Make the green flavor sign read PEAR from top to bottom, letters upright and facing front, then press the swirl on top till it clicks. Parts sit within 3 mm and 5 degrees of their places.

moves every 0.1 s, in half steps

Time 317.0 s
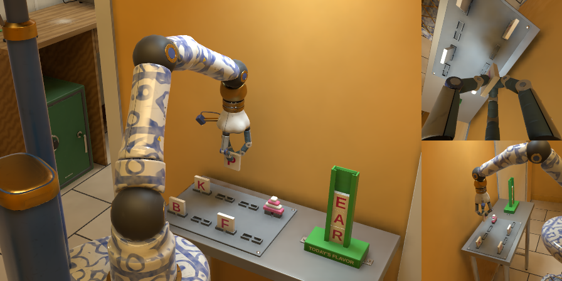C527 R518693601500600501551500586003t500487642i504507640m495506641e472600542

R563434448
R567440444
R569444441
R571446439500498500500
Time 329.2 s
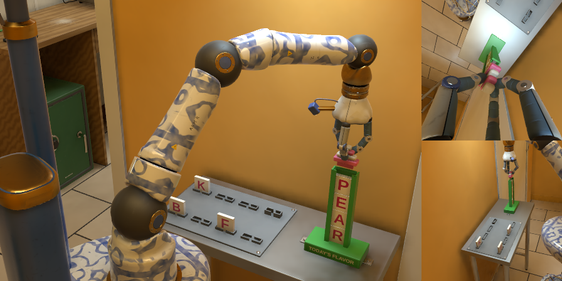C527 R583663547499600499551501586009t500481644i504509640m495509641e506597524

R504522498501498496500
R501522498
R500520500
R500520500
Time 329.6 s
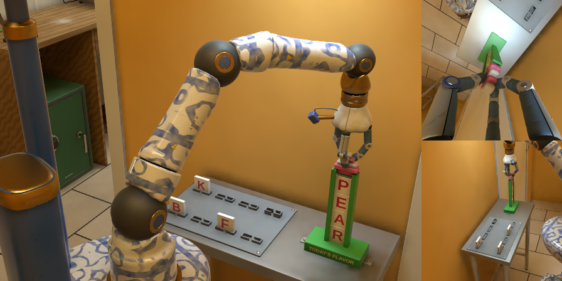C527 R583668546501600499550500587009t500481644i504509640m495509641e505597524

R500520500
R501522498
R501530498
R501534498i467474459
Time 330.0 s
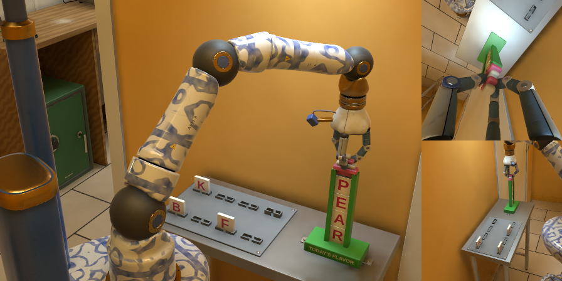C527 R583669547502600500550499587010t500482643i504510640m495509641e505597524

R503534500t500538471
hold
Rt500537472
hold
R503530500
R503518500
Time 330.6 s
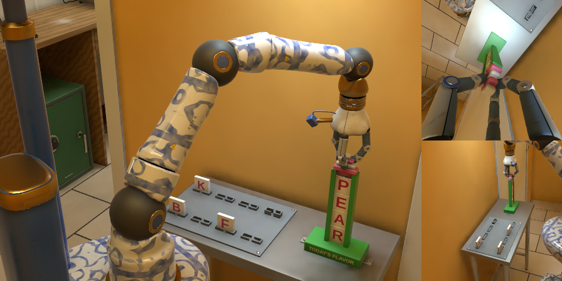C527 R583669546502600500550499587010t500483642i504510640m495510641e505597524

R503506500
R503500500
R503496500
R503496500
Ri467474458
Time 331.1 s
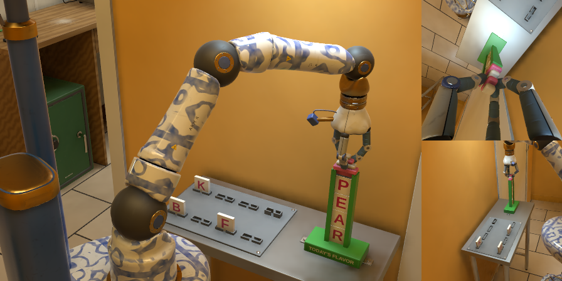C527 R583669547501600499550500587010t500482643i504510640m495509641e505597524

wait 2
R503498500
R503502500t500530480i472479470m529478469
Rt500511495i489491492m512491492
Rt500499500i500500501m500500501
Rt500499500i501501500m499501500
Rt500499500i501501500
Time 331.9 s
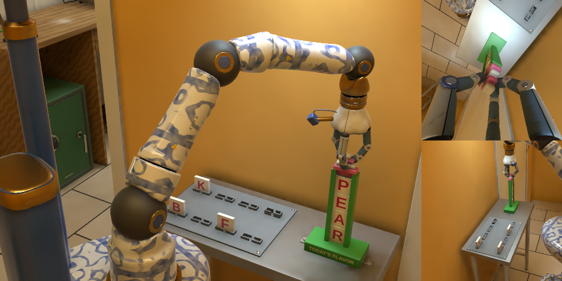C527 R583669547501600499550500587014t500479644i506511642m493510643e505597524

Rt500499499i501501499m499501499
Rt500494500i507503501m493503501
Rt500488502i514505503m486505503
Rt500489503i516504505m485504504
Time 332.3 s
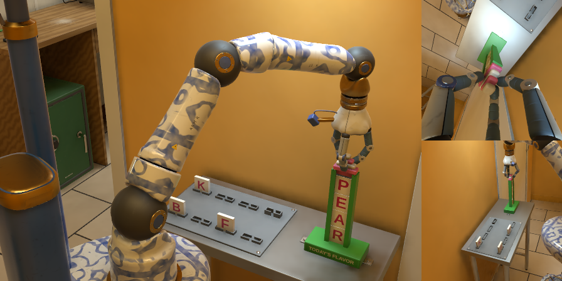C527 R583669547501600499550500587026t500473644i512513642m487513643e505597524

Rt500494502i513502504m488502503
R500496500t500497501i510502502m491502502
R500482500t500500501m494502501
R498464499t500499500i505502500m495502500
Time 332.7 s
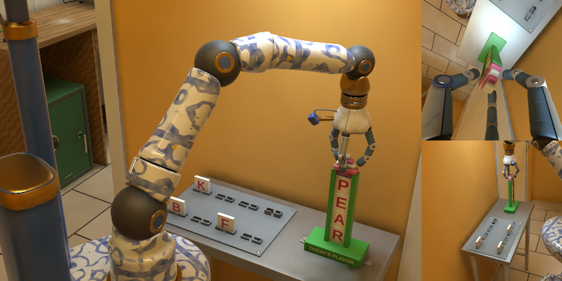C527 R583668547501600499550500587047t500466646i526516646m474516646e505597524

R491442495t500496500i506503500m494503500
R481428489t500498500i503501500m497501500
R454442477t500495500i505502500m495503500e456464478
R428468464t500497500m497501500e429450466
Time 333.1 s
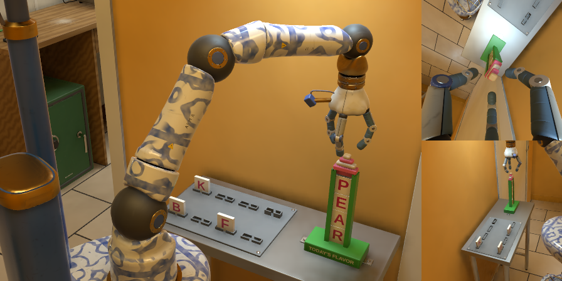C527 R579655544501600499550500587056t500464646i531518646m469518646e500592520

R415484458t500495500i505503500m495503500
R414492455t500498500i503501500m497501500
R425496462500502503500t500497500i503502500m497502500
R438498468t500497500i502501500m497501500
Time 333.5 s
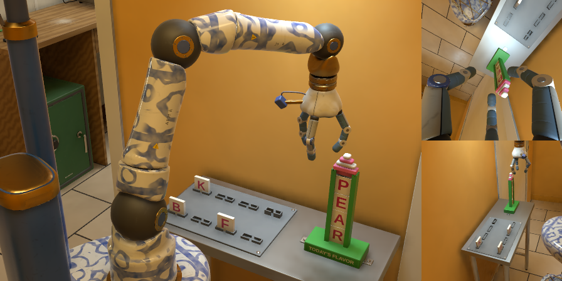C527 R561653535501600500550499586065t500459646i535520646m465520646e484581507

R456498478499500502500m498501500
R474500488
R488500495
hold
